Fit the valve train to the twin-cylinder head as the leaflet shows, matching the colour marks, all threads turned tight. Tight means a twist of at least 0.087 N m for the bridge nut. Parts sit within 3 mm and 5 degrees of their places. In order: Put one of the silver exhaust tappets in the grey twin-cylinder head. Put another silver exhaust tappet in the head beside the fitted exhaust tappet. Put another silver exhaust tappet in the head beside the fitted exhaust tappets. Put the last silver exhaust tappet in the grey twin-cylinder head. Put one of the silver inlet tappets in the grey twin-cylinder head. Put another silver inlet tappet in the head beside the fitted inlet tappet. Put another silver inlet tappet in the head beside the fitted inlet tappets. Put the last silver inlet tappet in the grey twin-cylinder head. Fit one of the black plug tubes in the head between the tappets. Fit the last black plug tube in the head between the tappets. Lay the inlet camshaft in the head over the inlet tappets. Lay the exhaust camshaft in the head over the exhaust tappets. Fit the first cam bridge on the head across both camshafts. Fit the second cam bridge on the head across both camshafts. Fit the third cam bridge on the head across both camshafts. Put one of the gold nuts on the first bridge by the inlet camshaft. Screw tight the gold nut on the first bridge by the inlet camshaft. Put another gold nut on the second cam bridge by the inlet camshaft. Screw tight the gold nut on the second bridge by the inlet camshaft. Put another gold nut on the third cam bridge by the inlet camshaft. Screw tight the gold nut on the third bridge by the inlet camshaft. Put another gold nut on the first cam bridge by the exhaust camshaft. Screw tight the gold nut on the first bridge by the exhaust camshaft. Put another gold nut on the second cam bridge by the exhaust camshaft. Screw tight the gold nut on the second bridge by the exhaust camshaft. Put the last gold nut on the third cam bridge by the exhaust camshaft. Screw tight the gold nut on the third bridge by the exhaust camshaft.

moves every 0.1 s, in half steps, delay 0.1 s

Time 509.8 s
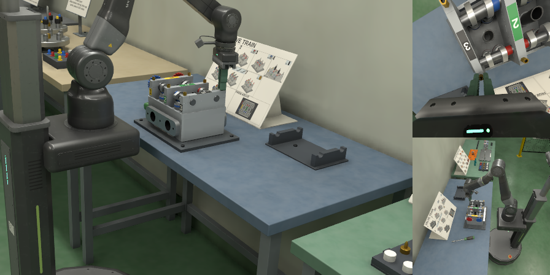C521 R522632701500600500481500598009e456509684

R497498501500616500500
R497498501500616500500
R497498501500616500500
R497498501500616500500
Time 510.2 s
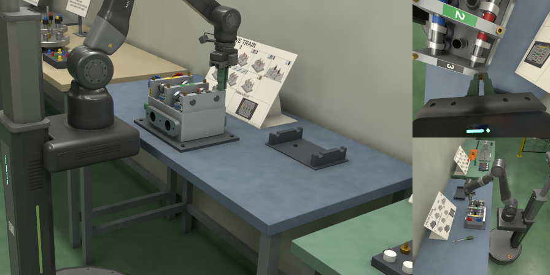C521 R522632701500600500560500580009e456509684

R499498502500614500500
R499498502500614500500
R499498502500616500500
R499498502501616498500
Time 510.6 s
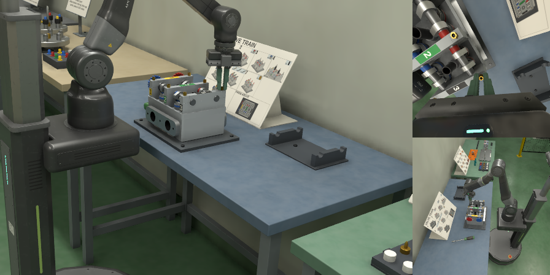C521 R522632700500600500600500507009e456509684

R499498502501614498500
R499498502500614500500
R499498502500614500500
R499498502500614500500
